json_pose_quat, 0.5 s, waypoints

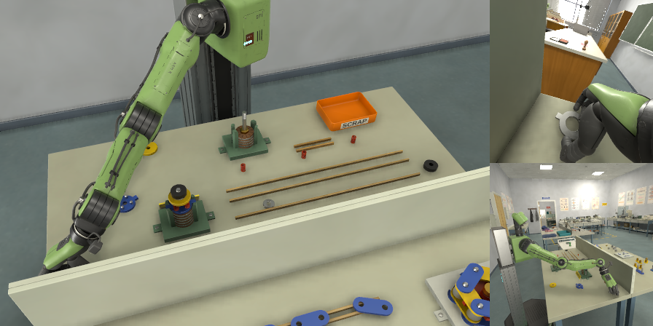R 447 -770 804, 25 -14 -96, -49 -87 0, 36, tips 15 11 113, 15 82 114, 6 43 75, -10 40 66. Base. Camera 1108 -739 1749, -56 40 -72, 59 81 -1
{"arm": {"position": [0.447, -0.770, 0.804], "rotation": [0.035, 0.958, -0.248, 0.138], "gripper": 0.036, "thumb": [0.015, 0.011, 0.113], "index": [0.015, 0.082, 0.114], "middle": [0.006, 0.043, 0.075], "ring": [-0.010, 0.040, 0.066]}, "base": [0.000, 0.000, 0.000]}

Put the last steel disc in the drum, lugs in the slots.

{"arm": {"position": [0.447, -0.770, 0.796], "rotation": [0.036, 0.958, -0.249, 0.137], "gripper": 0.030, "thumb": [0.016, 0.016, 0.107], "index": [0.016, 0.078, 0.108], "middle": [0.006, 0.043, 0.074], "ring": [-0.010, 0.040, 0.065]}, "base": [0.000, 0.000, -0.001]}
